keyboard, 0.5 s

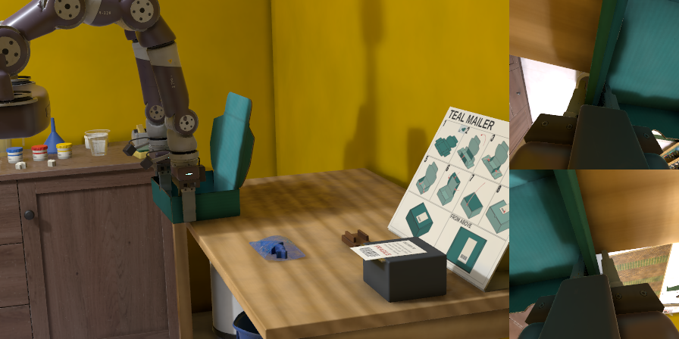R -179 523 1940, 1 100 -1, 28 -1 -96, 28. L -257 525 2149, 0 100 0, 31 0 -95, 32. Base. Camera 1322, -1 21 98, 100 4 0

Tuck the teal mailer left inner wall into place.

L> a1 r5 w4 x22
